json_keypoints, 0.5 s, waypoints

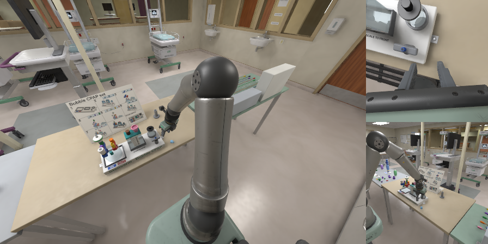R 498 -69 116, 24 21 -95, 32 -94 -13, 39. Base. Camera 3 107 706, 61 -38 -69, -52 -85 0
{"arm": {"points": [469.5, -94.0, 229.3, 488.4, -40.8, 119.4, 507.4, -96.5, 111.7]}, "base": [0.0, 0.0, 0.000]}

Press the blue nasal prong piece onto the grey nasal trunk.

{"arm": {"points": [446.1, -134.6, 163.7, 460.8, -81.3, 53.1, 500.2, -125.7, 52.9]}}
